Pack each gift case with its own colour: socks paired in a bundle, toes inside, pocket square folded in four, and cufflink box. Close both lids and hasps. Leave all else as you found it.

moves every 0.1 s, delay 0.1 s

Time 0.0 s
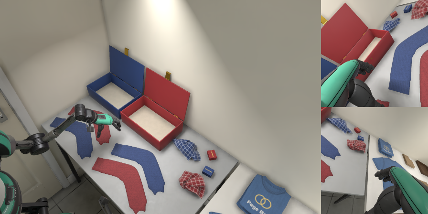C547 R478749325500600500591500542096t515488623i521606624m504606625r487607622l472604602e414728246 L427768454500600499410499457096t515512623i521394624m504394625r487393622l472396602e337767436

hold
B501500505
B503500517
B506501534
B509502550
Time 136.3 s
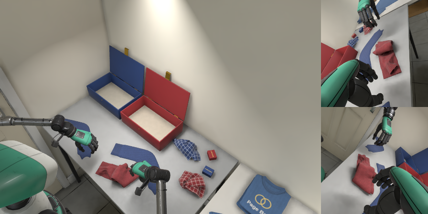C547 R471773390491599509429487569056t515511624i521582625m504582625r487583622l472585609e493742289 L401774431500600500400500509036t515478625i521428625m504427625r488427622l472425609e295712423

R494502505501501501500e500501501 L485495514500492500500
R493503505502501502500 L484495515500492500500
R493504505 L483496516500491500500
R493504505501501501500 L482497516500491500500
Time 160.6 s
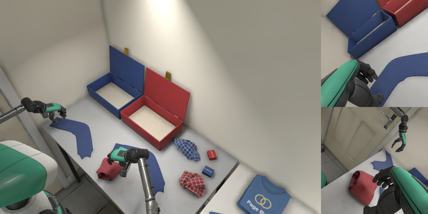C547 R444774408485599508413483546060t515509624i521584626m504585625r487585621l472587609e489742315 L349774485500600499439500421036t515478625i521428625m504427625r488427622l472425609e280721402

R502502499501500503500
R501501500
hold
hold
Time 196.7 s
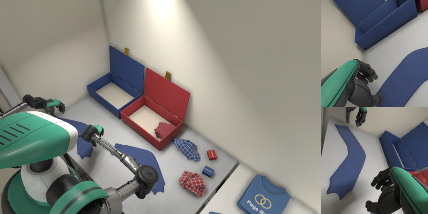C547 R407775446500600500481500598036t515521624i521572626m504572626r488573622l473574609e481742373 L341783502500600500446501416036t515478625i521428625m504427625r488427622l472425609e282726411

R479515493500496500500 L495507495
R481516494500496500500 L495507496
R483516494500497500500 L495508497
R485517495500497500500 L496508497
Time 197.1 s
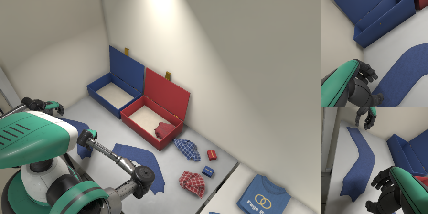C547 R399781443500600500475500597036t515521624i521572626m504572626r488573622l473574609e477746374 L338786500500600500446501416036t515478625i521428625m504427625r488427622l472425609e281726409

R486516495 L497508497e501504497
R487515495500498501500 L497508497
R489514496500498501500 L497507498
R491513497500498500500 L497507498
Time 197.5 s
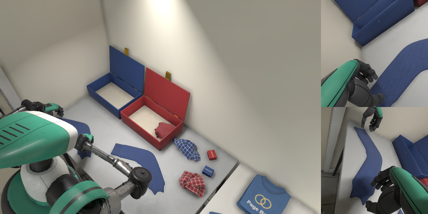C547 R393787441499600499472500596036t515521624i521572626m504572626r488573622l473574609e474748374 L337789499500600500446500416036t515478625i521428625m504427625r488427622l472425609e281727407

R492510498 L498505498
R495506498 L498503499
hold
hold
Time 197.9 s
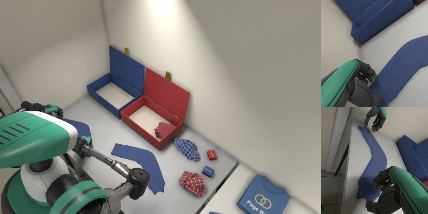C547 R391791441500600500470500596036t515521624i521572626m504572626r488573622l473574609e472751374 L336791498500600500446500416036t515478625i521428625m504427625r488427622l472425609e281727407

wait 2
R500503501 L501503500
R499507503500499500500 L501507499
R498511504 L501511499499500500500
R498512505 L500513500
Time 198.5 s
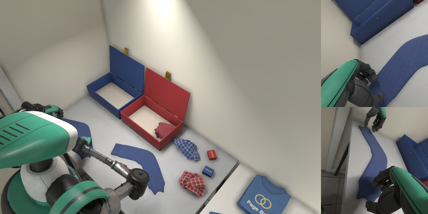C547 R391792441500600500470500595036t515521624i521572626m504572626r488573622l473574609e472751374 L336793498500600500446500416036t515478625i521428625m504427625r488427622l472425609e281727407

R499511504501500500500 L500513500e501503503
R499509503e499501502 L500510500e501504501
Le501504500
R500500501 L500501500
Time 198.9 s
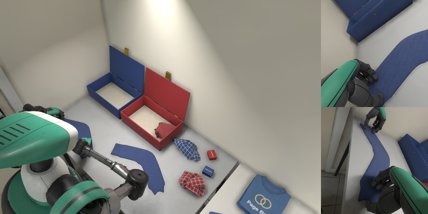C547 R390797443500600500470500595036t515521624i521572626m504572626r488573622l473574609e471753374 L336798498500600499446499416036t515478625i521428625m504427625r488427622l472425609e282728408

hold
hold
hold
R500501500
R500502500 L500501500
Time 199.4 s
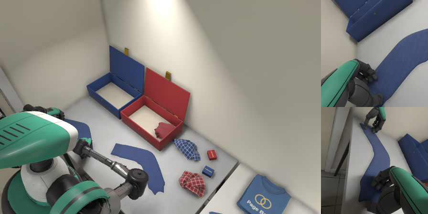C547 R390797443500600500470500595036t515521624i521572626m504572626r488573622l473574609e471752375 L336798498500600500446500416036t515478625i521428625m504427625r488427622l472425609e282728408

R500502500 L500502500
R500502500 L500502500
R500503500 L500502500
R500503500 L500502500
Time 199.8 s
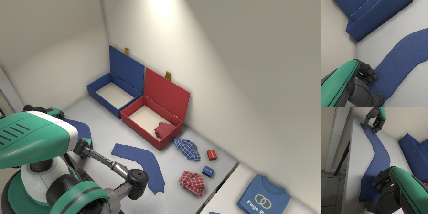C547 R390798443500600501470499595035t515521624i521572626m504572625r488573622l473574609e471752374 L336799498500600500446500416036t515478625i521428625m504427625r488427622l472425609e282728409

R501503500 L500502500
Rm500501500 Li501499501
Lm500501501
Ri500501500
hold
Ri501502499
hold
Ri500502500 Li500498500
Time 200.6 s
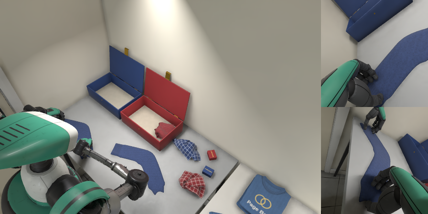C547 R390798443500600501470499595036t515521624i521572625m504572625r488573622l473574609e471752374 L336799498500600500446500416035t515478625i521429626m504428626r488427622l472425609e282728409

Rm500502501
Ri500501501
Lm500500499
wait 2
Lt500501499i500498500
hold
R500503501t500506500i500496500m500496500r500495500l500494500 Lt500496500i500504500m500504501r500505500l500506500
R499503502 L500502500t500497500
R499502503t500505500i500496500m500496500r500495500 Lt500497500i500504500m500504500r500505500l500506500
R499502503t500505500i500496500m500496500r500495500l500495500 Lt500497500i500505500m500505500r500505500l500505500
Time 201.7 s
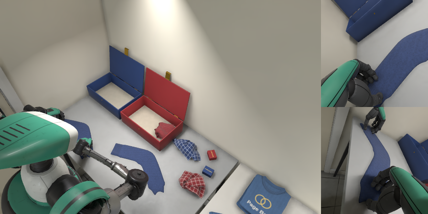C547 R390798444500600501470499595028t515526624i521569625m504569625r488569622l473569609e470752374 L337799498500600500446500416030t515476624i521431625m504431625r488431622l472430609e282728409

R499503503t500505500i500496500m500496500r500495500l500495500 Li500505500m500505500r500505500l500505500
R499503503t500505500i500496501m500496501r500495500 Lt500497500i500505500m500505500r500505500l500505500
R499502503t500504500i500497501m500496501r500495500l500496500 Lt500497500i500505500m500505500r500505500l500505500
R499503504t500505500i500496500m500496500r500495500l500496500 Lt500496500i500505500m500505500r500505500l500504500
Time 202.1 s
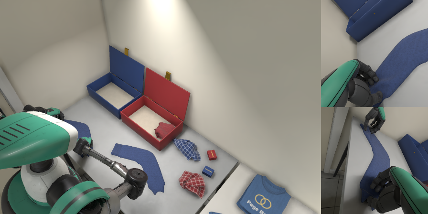C547 R389798445499600501470499595017t515531625i521564625m504563625r488563622l472564609e469752375 L337799498500600500446500416022t515473624i521436625m504437625r488437622l472436609e282728409

R499503504t500505500i500494500m500495500r500495500l500496500 Lt500496500i500505500m500505500r500505500l500505500
R499502504t500505500m500495500r500495500l500496500 Lt500496500i500505500m500505500r500505500l500505500
Rt500505500i500496501m500496501r500495500l500496500 Lt500496500i500505500m500505500r500505500l500505500
R500503501t500505500i500495500m500495500r500495500l500496500 L499503499t500496500i500505500m500505500r500506500l500505500
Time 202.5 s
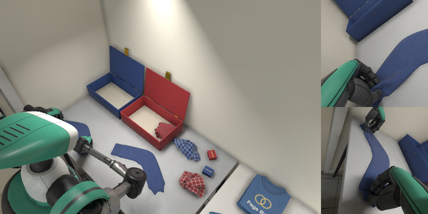C547 R389798447500600501470499595005t515537625i521557625m504557625r488556622l472559609e468752376 L337799498500600500446500416011t515469624i521442625m504443625r488444622l472443609e282728409

Rt500506500i500494500m500495500r500495500l500496500 Lt500496500i500505500m500505500r500506500l500505500
R500503500t500507500i500494500m500495500r500495500l500496500 Lt500495500i500505500m500505500r500506500l500505500
Rt500507499i500493499m500495500r500495500l500495500 Lt500495500i500505499m500505500r500505500l500505500
Rt500506499m500494499l500495500 L499502500t500494500i500506499m500505500
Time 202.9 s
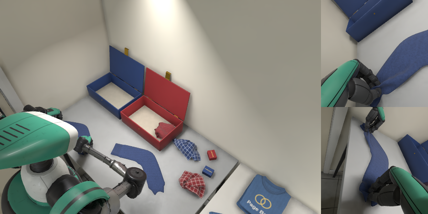C547 R389798447500600501470499595000t515540626i521552626m504553626r488550622l472553609e468752376 L337799498500600500446500416002t515465625i521448626m504449625r488451622l472449609e282728409

Rt500509497i500493498m500496499 Lt500493500
Rt501516495i499492497m500496498 Lt500492498i500504499m500502499
R501503499t502523492i498490496m501494497 Lt501484495i499508497m500505498
Rt502524492i498490496 Lt501478492i499513495m501507497
